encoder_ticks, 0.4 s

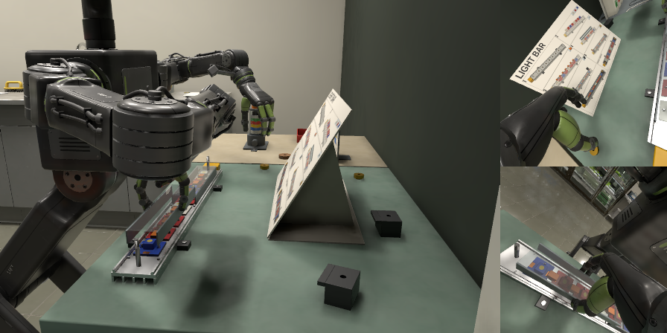R joints 84 43 -90 134 121 -89 -89, 193 -142 73, 0 0 -100, -100 0 0, 53, tips 15 13 124, 24 81 126, 7 81 126, -10 42 56, -22 42 51. L joints 85 98 -75 135 100 -60 -3, 327 296 144, 0 0 -100, -76 65 0, 71, tips 14 -4 124, 24 -90 125, 6 -90 126, -10 -40 66, -21 -39 59. Torso joints 377. Base. Camera 457 -873 368, -12 95 -28, 99 12 0
3002,2537,1025,3578,3422,1031,1040,53,15,13,124,24,81,126,7,81,126,-10,42,56,-22,42,51,3020,3166,1194,3588,3181,1368,2013,71,14,-4,124,24,-90,125,6,-90,126,-10,-40,66,-21,-39,59,377,0,0,2048

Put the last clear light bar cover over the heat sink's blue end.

2978,2532,1008,3573,3386,1041,1033,38,16,26,123,23,75,125,6,74,124,-10,42,56,-22,42,51,3020,3166,1194,3588,3181,1368,2013,71,14,-4,124,24,-90,125,6,-89,126,-10,-40,66,-22,-39,59,377,0,0,2048
